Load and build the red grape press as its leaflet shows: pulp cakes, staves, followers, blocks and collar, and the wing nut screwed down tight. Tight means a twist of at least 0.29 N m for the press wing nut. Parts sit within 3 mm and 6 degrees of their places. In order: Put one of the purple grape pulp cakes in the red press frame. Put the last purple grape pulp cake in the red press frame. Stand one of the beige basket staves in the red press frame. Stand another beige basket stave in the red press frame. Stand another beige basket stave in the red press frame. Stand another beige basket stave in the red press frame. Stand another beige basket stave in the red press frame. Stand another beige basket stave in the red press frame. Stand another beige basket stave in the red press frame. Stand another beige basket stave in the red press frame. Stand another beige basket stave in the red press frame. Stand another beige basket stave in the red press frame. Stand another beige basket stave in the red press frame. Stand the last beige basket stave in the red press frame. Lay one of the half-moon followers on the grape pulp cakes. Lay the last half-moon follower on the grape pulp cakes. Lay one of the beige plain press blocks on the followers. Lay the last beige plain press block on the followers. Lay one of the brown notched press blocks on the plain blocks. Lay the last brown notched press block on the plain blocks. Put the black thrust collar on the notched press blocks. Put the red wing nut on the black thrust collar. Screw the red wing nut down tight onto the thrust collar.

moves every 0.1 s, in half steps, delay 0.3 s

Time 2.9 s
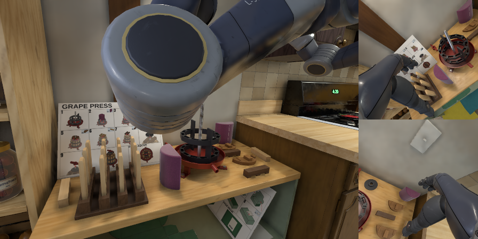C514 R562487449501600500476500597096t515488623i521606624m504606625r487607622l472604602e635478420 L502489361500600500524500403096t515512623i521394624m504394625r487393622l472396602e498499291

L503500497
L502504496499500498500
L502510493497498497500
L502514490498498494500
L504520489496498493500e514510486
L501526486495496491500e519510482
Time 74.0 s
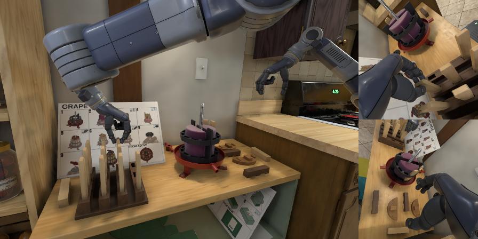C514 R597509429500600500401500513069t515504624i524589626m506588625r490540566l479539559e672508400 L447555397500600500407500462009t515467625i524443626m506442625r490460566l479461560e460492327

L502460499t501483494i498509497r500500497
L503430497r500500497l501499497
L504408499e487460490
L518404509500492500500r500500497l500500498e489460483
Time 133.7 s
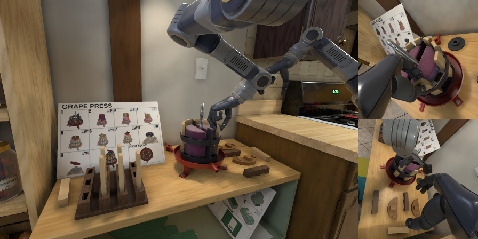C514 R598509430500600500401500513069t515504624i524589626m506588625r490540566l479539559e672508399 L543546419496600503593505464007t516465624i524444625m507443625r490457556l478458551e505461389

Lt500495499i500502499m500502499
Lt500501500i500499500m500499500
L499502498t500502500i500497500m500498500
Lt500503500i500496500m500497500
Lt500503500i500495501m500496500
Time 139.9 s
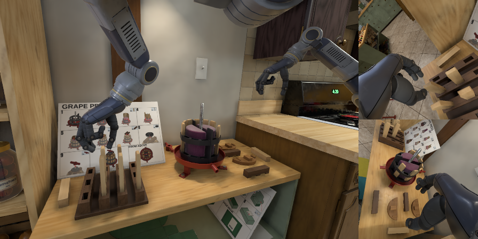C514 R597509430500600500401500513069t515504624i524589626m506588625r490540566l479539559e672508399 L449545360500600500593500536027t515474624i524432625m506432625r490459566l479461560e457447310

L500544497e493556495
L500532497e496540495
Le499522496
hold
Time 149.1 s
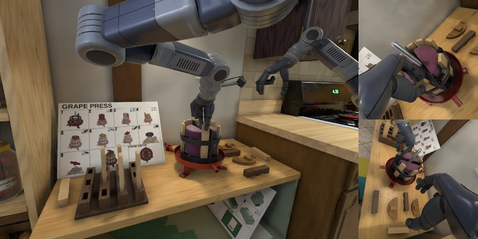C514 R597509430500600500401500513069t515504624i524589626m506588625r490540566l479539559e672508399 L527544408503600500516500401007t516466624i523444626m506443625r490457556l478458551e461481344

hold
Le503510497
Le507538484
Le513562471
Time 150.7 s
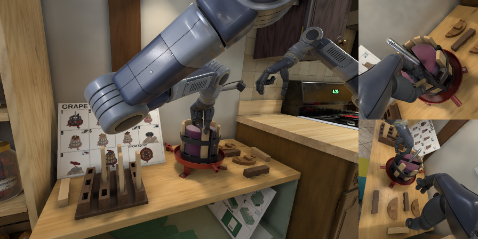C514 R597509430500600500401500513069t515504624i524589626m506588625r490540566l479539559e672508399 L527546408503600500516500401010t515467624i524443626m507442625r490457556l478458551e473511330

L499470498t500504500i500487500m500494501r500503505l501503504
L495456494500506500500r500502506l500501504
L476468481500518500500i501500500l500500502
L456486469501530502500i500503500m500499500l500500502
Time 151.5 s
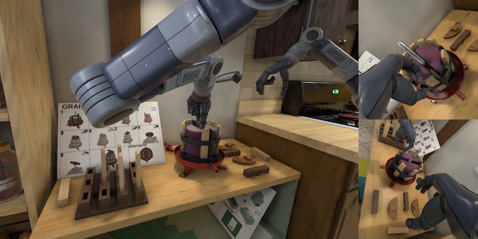C514 R598509430500600500401500513069t515504624i524589626m506588625r490540566l479539559e672508399 L521539403502600500500500400026t515474624i524431625m507433625r490460563l478460556e466504318

L445506462500538500500
L445506462500538500500
L447508461500538500500l501500501
L447506461500540500500
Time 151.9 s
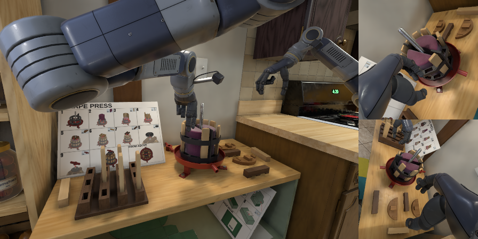C514 R597509430500600500401500513069t515504624i524589626m506588625r490540566l479539559e672508399 L509540395501600499472500404026t515474624i524433625m507433625r490460565l478460558e463492300

L447506461500540500500
L447506461500540500500
L447506461500538500500
L448506462500538500500
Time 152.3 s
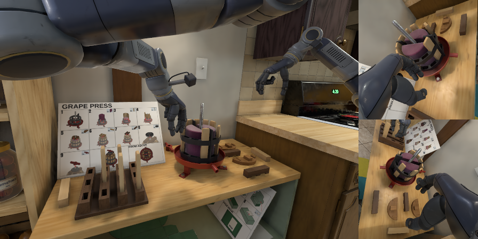C514 R597509429500600500401500513069t515504624i524589626m506588625r490540566l479539559e672508399 L497542387500600499446500416026t515474624i524433625m507433625r490460566l479460559e464486291

L448506462500540500500e498498501
L448506462500540500500e495492504
L448506462501538502500e494492508
L452506464501534502500e493492511
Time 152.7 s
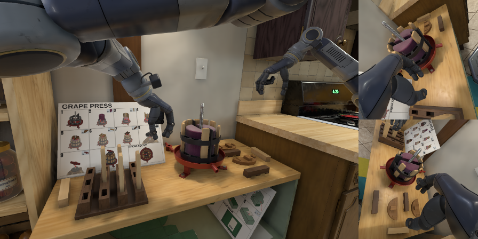C514 R597509430500600500401500513069t515504624i524589626m506588625r490540566l479539559e672508399 L485543379501600499424500435026t515474624i524433625m507433625r490460566l479460559e465487288

L463504471500528500500
L475502479498520501500
L488502489
L497500497
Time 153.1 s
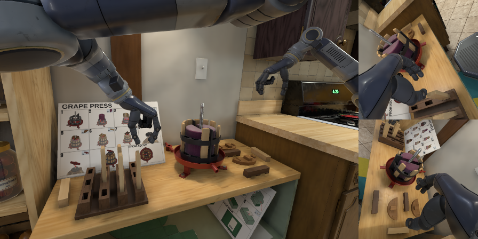C514 R597509430500600500401500513069t515504624i524589626m506588625r490540566l479539559e672508399 L474545371501600500410501457026t515474624i524433625m507433625r490460566l479460559e464485289

hold
L502498499500500500500
hold
L502506499
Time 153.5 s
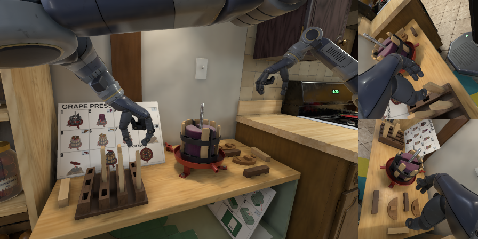C514 R597509429500600500401500513069t515504624i524589626m506588625r490540566l479539559e672508399 L471545369500600500407500463026t515474624i524433625m507433625r490460566l479460559e464485290

L503526497500502500500
L503540497500504500500
L502542499
L502536499e501512507
L503520497
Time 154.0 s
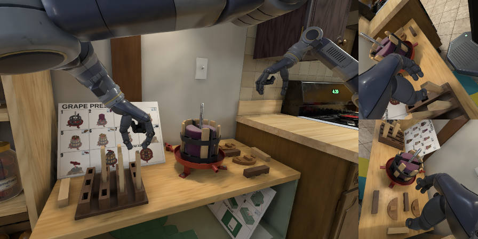C514 R597509429500600500401500513069t515504624i524589626m506588625r490540566l479539559e672508399 L472550369500600500407500464026t515474624i524433625m507433625r490460566l479460559e464487291

L502504499
hold
hold
hold
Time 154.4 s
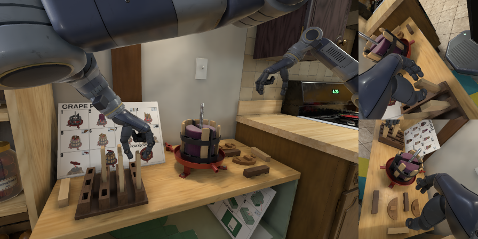C514 R597509429500600500401500513069t515504624i524589626m506588625r490540566l479539559e672508399 L472555369500600500406500465026t515474624i524433625m507433625r490460566l479460559e464489291

Lt500499500i500501500m500502500
Lt500496500i500505500m500505500
hold
Lt500496500i500505500m500505500
Lt500496500i500505500m500505500
Li500505500m500505500
Lt500496500i500505500m500506500
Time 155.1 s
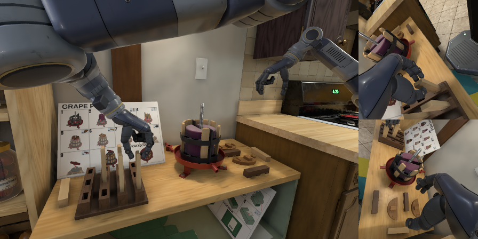C514 R597509430500600500401500513069t515504624i524589626m506588625r490540566l479539559e672508399 L472555369500600500406500465017t515470624i524438625m507438625r490460566l479460559e464489291

Lt500496500i500505500m500506500
Lt500501500i500506500m500501500
Lt500495498i499502499m499502498
Lt501487496i498504498m499505497r500500497l500500498
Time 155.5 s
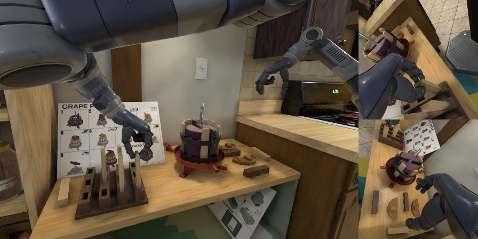C514 R597509430500600500401500513069t515504624i524589626m506588625r490540566l479539559e672508399 L472555369500600500406500465010t515467625i524443626m507443626r490460566l479460559e464489291

Lt502479493i498506497m499508496
Li498508496r500500497l500500497
L502480499i498509496m500509496r500500497
L502454499r500500497l501499498
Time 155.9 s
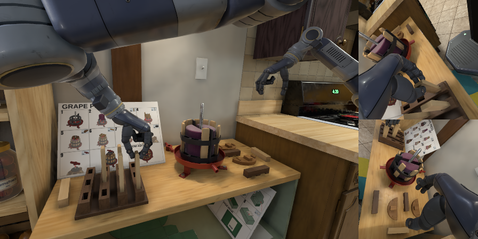C514 R597509430500600500401500513069t515504624i524589626m506588625r490540566l479539559e672508399 L471555369500600500406500465008t515466624i523443626m506444625r490460564l479460558e464489291

L502426499r500500497l501499498
L504406499500502500500i499509497r500500497l500499498e488454495
L520406509500510500500e482450512
L542420525500522500500t501482494r500499497l500500498e477458535
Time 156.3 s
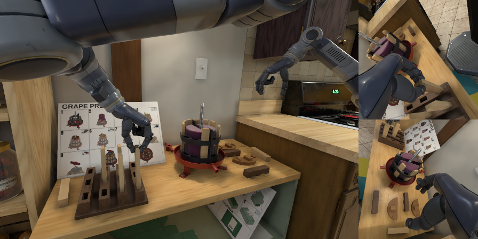C514 R597509430500600500401500513069t515504624i524589626m506588625r490540566l479539559e672508399 L471546369500600500406500465007t515466624i523443625m507444625r490460561l479460555e464486290

L558440535500532500500
L564456540500536500500l500499498
L568462542500536500500e480484579
L570464541500536500500r499499499l500499498e483480586
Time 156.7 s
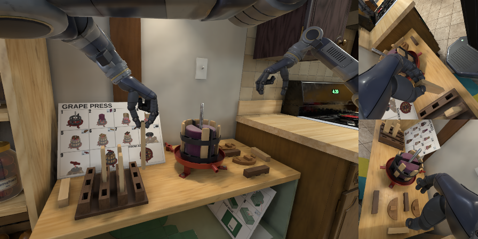C514 R597509429500600500401500513069t515504624i524589626m506588625r490540566l479539559e672508399 L479529374500600500402500479007t515466624i524444625m507444625r490459558l479459553e459477297

L569464539500538500500e487480585
L569464539500538500500e494480593
L567464541500536500500r500498499e501482595
L567464541502536499500e509482599
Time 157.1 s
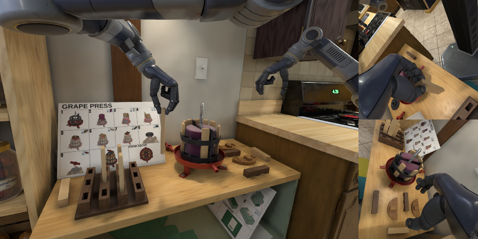C514 R597509430500600500401500513069t515504624i524589626m506588625r490540566l479539559e672508399 L494521383500600500400500507007t515466624i524444625m507444625r490458556l478458551e455473314

L567466541502536499500e517478603
L567464541500538500500e524480602
L567464541500538500500e534480604
L567464541500536500500e540478599
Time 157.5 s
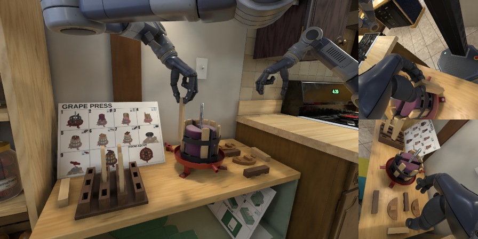C514 R597509430500600500401500513069t515504624i524589626m506588625r490540566l479539559e672508399 L508513393500600500406500535007t515466624i524444625m507444625r490457556l478458550e457468335

L567464541502536499500e548478593
L569466539502536499500e555478589
L566472539500536500500e563484586
L563482536500534500500e566486577
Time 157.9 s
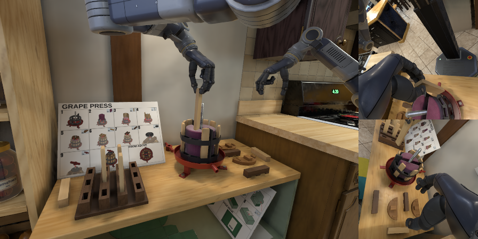C514 R597509430500600500401500513069t515504624i524589626m506588625r490540566l479539559e672508399 L523506402500600500420500560007t515466624i524444625m507444625r490457556l478458550e465463357

L548502527500526500500
L528524516500516500500
L511524504500508500500
hold
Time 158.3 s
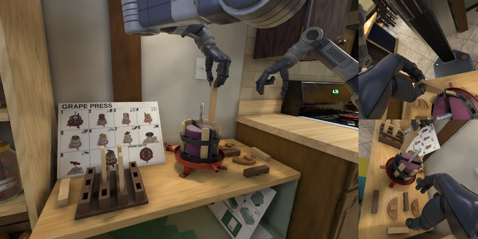C514 R598509430500600500401500513069t515504624i524589626m506588625r490540566l479539559e672508400 L536502410500600500436500577007t515466624i524444625m507444625r490457556l478458550e478461373

L497500497
hold
L500500497
L502504496502500499500
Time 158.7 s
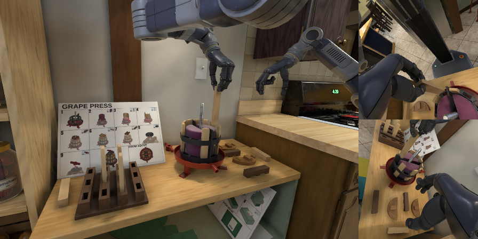C514 R597509430500600500401500513069t515504624i524589626m506588625r490540566l479539559e672508400 L537506411500600499439500580007t515466624i524444625m507444625r490457556l478458550e480462375

L502508493503500497500
L499518493
L499530496
L497542497e500516500
